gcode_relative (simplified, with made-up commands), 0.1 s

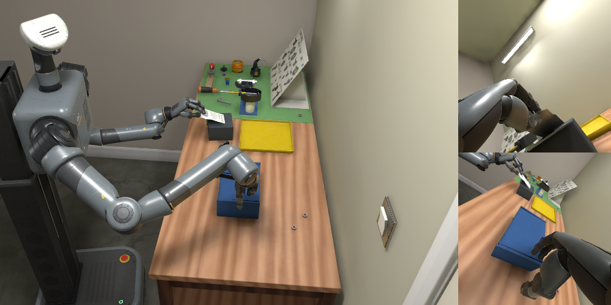R 641 -226 933, -3 -6 -100, 41 91 -7, 60, tips 17 9 124, 27 85 124, 6 85 125, -13 40 67. L 548 350 918, 94 -5 -34, -34 1 -94, 0, tips 17 -39 123, 24 -53 125, 6 -53 124, -13 -40 61. Base. Camera 437 -1217 1893, 12 79 -61, 99 -13 3

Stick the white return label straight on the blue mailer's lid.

T1 G91 G1 X0.0 Y0.0 Z0.0 A0.0 B0.0 C0.0 S60.0
T2 G91 G1 X0.2 Y-1.1 Z14.1 A0.0 B0.4 C0.0 S0.0
